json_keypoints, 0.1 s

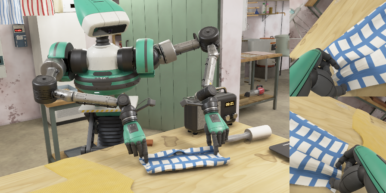R 451 211 896, -4 20 -98, 97 24 1, 16, tips 15 26 124, 15 69 125, 6 43 69, -10 41 61, -22 40 55. L 387 468 896, 0 0 -100, -97 -25 0, 24, tips 15 -20 124, 15 -74 125, 6 -44 68, -10 -41 61, -22 -40 55. Camera 1465 299 1396, -96 -7 -25, -7 100 -4
{"right": {"points": [456.2, 187.8, 1013.6, 433.8, 207.2, 896.0, 468.3, 215.8, 896.2], "thumb": [15.4, 25.8, 124.1], "index": [15.4, 69.3, 125.1], "middle": [6.2, 43.4, 69.1], "ring": [-10.1, 40.9, 61.2], "little": [-21.6, 39.8, 55.3]}, "left": {"points": [387.0, 468.6, 1016.2, 365.4, 462.9, 896.3, 408.2, 474.0, 896.2], "thumb": [15.0, -19.7, 124.0], "index": [15.1, -74.4, 125.0], "middle": [6.4, -43.6, 68.3], "ring": [-9.7, -40.6, 60.5], "little": [-21.6, -40.2, 55.2]}}

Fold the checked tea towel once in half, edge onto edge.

{"right": {"points": [456.6, 188.2, 1016.3, 433.6, 207.2, 898.7, 468.7, 216.0, 898.8], "thumb": [15.4, 24.6, 124.5], "index": [15.2, 68.6, 125.1], "middle": [6.1, 43.5, 71.1], "ring": [-9.7, 41.1, 62.4], "little": [-20.6, 39.8, 57.3]}, "left": {"points": [387.7, 468.9, 1017.8, 366.0, 463.2, 898.0, 407.6, 474.0, 897.7], "thumb": [15.1, -20.0, 124.7], "index": [15.2, -73.4, 124.9], "middle": [6.4, -43.6, 71.3], "ring": [-9.7, -40.6, 63.5], "little": [-20.6, -39.2, 57.2]}}
